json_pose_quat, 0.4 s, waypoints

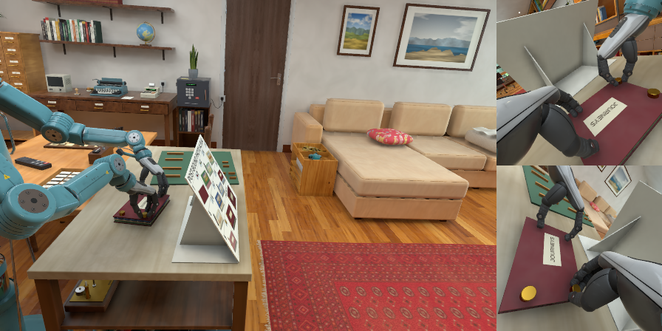R 490 -148 841, -1 0 -100, 97 24 -1, 9, tips 15 35 124, 25 58 125, 6 59 125. L 552 -7 842, -21 -27 -94, -66 75 -6, 59, tips 17 -9 124, 21 -83 125, 5 -84 125. Base. Camera 293 -1109 1388, 49 79 -36, 86 -51 6
{"right": {"position": [0.490, -0.148, 0.841], "rotation": [0.004, -0.618, -0.786, 0.004], "gripper": 0.009, "thumb": [0.015, 0.035, 0.124], "index": [0.025, 0.058, 0.125], "middle": [0.006, 0.059, 0.125]}, "left": {"position": [0.552, -0.007, 0.842], "rotation": [0.149, 0.345, -0.922, 0.089], "gripper": 0.059, "thumb": [0.017, -0.009, 0.124], "index": [0.021, -0.083, 0.125], "middle": [0.005, -0.084, 0.125]}, "base": [0.000, 0.000, 0.000]}

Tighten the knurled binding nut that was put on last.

{"right": {"position": [0.492, -0.148, 0.843], "rotation": [0.000, -0.903, -0.429, 0.002], "gripper": 0.000, "thumb": [0.017, 0.050, 0.118], "index": [0.022, 0.051, 0.122], "middle": [0.006, 0.051, 0.121]}, "left": {"position": [0.549, -0.005, 0.835], "rotation": [0.150, 0.346, -0.922, 0.088], "gripper": 0.058, "thumb": [0.015, -0.010, 0.124], "index": [0.021, -0.084, 0.125], "middle": [0.004, -0.083, 0.125]}}
